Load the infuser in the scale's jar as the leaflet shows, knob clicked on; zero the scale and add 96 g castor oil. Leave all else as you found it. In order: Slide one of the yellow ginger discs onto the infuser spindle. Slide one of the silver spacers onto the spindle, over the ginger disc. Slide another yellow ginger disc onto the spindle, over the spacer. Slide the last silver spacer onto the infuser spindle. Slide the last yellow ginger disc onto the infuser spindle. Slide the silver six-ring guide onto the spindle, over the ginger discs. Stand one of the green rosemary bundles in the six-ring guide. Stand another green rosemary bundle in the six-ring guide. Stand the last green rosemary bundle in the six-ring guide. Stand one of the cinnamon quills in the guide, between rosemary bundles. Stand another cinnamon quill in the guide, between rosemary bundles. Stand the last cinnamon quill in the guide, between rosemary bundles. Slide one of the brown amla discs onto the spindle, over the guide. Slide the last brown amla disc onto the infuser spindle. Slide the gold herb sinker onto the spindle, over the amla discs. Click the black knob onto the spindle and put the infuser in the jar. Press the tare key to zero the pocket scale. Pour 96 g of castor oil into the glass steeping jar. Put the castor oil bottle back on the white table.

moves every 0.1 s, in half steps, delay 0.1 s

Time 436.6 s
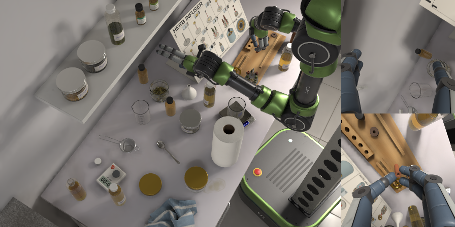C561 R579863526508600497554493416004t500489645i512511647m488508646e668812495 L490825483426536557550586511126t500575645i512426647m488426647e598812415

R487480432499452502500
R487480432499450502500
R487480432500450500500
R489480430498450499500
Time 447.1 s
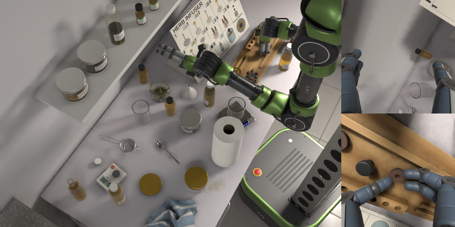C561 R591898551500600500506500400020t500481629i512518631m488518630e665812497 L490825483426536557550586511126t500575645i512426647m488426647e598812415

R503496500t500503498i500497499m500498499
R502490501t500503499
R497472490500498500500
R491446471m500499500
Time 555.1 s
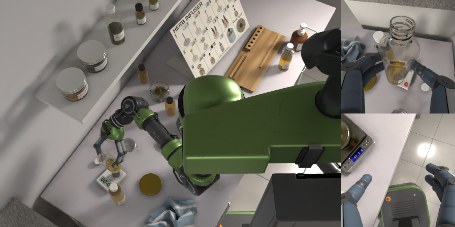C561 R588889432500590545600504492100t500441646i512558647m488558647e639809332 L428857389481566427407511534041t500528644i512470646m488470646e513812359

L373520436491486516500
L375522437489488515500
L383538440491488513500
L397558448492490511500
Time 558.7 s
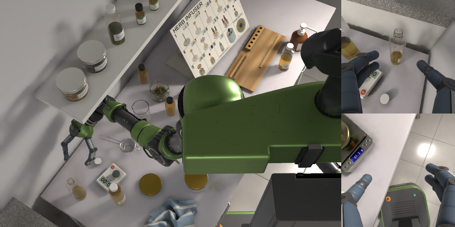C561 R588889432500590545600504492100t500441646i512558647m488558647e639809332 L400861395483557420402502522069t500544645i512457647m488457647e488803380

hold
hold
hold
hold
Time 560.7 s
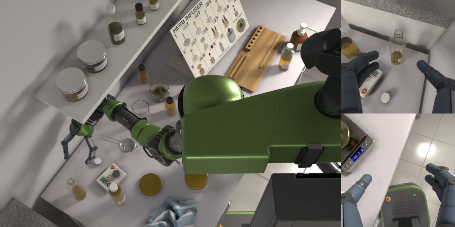C561 R588889432500590545600504492100t500441646i512558647m488558647e639809332 L401860395483557420402502522069t500544645i512457647m488457647e489803380

hold
hold
hold
hold
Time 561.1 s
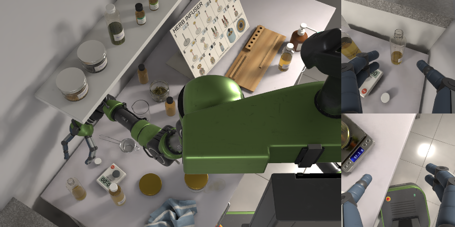C561 R588889432500590545600504492100t500441646i512558647m488558647e639809332 L401860395483557420402502522069t500544645i512457647m488457647e489803380

hold
hold
hold
hold
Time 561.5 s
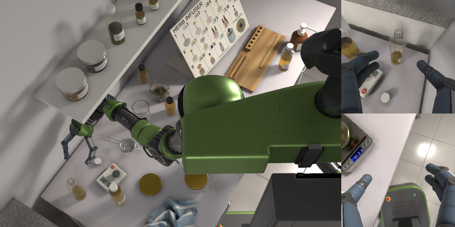C561 R588889432500590545600504492100t500441646i512558647m488558647e639809332 L401860395483557420402502522069t500544645i512457647m488457647e489803380

done
